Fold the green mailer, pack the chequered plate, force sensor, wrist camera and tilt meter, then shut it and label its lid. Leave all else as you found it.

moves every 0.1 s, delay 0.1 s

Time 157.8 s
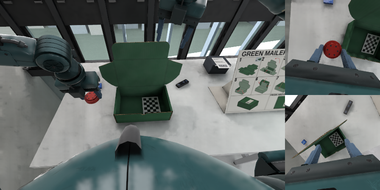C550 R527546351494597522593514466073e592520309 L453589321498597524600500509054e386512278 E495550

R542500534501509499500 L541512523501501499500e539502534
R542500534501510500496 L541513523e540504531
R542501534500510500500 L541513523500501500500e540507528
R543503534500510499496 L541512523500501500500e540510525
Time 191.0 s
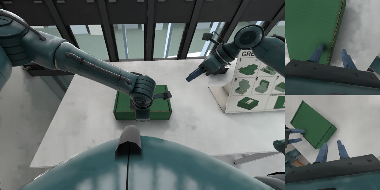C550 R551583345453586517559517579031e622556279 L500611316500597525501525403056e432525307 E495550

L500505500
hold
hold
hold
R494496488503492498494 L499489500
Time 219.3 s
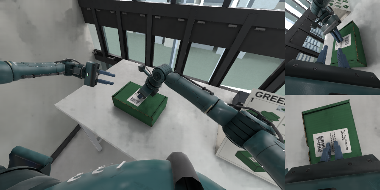C544 R498609361460586530556497583012e570571290 L464587364596527493472587459030e391539304 E516544

R494490491
R490492485
R489500483
R490506485
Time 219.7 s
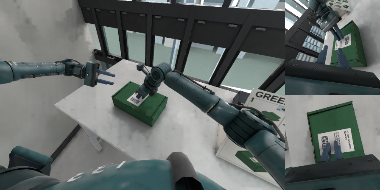C544 R496606357460587530556497583012e571570289 L464587364596527493472587459030e391539304 E516544

R493508491
R497511496
R499510499
hold
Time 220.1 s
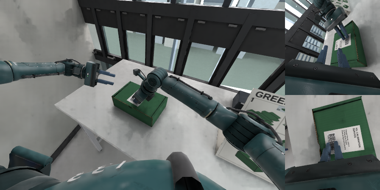C544 R493609353460587530556497583012e571573288 L464587364596527493472587459030e391539304 E516544

hold
hold
hold
R502490499499500500507 L500500500500500500515
R505474498499500499518 L500500501500500500530
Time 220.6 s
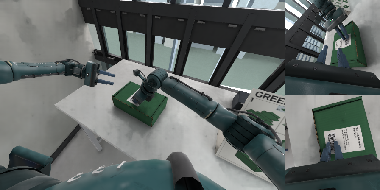C544 R493609353460586530556497583012e571573288 L464587364596527493472587459031e391539304 E516544

R515465495e517484503
R527470490500500500517
R535476488
R537478486500500500512
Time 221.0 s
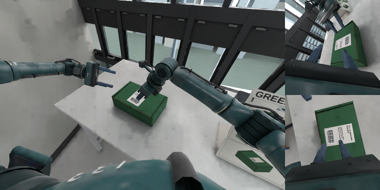C544 R501597350460587530556497583041e577568289 L464587364596527493472587459060e391539304 E516544

R537479485
R537479486500500500510
R536480487
R532483488
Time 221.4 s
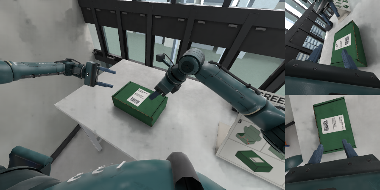C544 R517587344460586531556497583060e591567284 L464587364596527493472587459060e391539304 E516544

R519489492
R506496498
hold
hold
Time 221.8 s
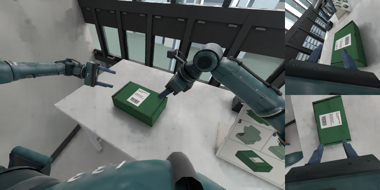C544 R523583341460586530556497583060e598565280 L464587364596527493472587459060e391539304 E516544

hold
hold
hold
hold
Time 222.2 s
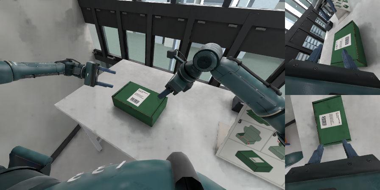C544 R523583341460587530556497583060e598565280 L464587364596527493472587459060e391539304 E516544

hold
hold
hold
hold
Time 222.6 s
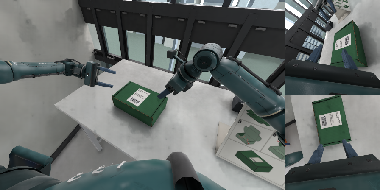C544 R523583341460587530556497583060e598565280 L464587364596527493472587459060e391539304 E516544

done
